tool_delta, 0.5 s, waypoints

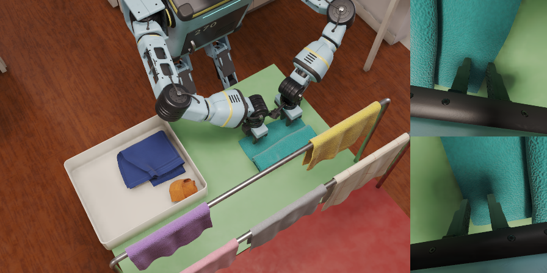R 112 1572 867, -2 100 -1, 52 0 -85, 28. L 246 1574 943, 1 100 -1, -51 1 86, 25. Base. Camera 2372, -4 87 49, 100 4 0

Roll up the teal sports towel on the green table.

R500500505 L500500504 B500500500
